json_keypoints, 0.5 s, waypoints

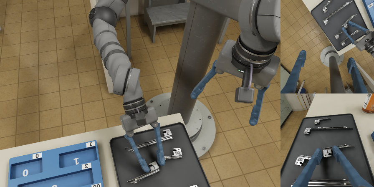R 593 175 26, 36 67 -64, 88 -47 0, 33. L 458 262 257, 0 0 -100, 15 -99 0, 124. Camera 830 295 731, -47 -35 -81, -61 79 2
{"right": {"points": [549.8, 94.0, 103.3, 570.1, 187.4, 26.1, 616.5, 162.5, 26.1]}, "left": {"points": [458.5, 261.9, 377.4, 469.0, 190.7, 257.4, 448.0, 333.2, 257.4]}}

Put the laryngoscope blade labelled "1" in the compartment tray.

{"right": {"points": [549.6, 94.3, 102.2, 577.5, 183.6, 25.0, 608.7, 166.8, 25.0]}}
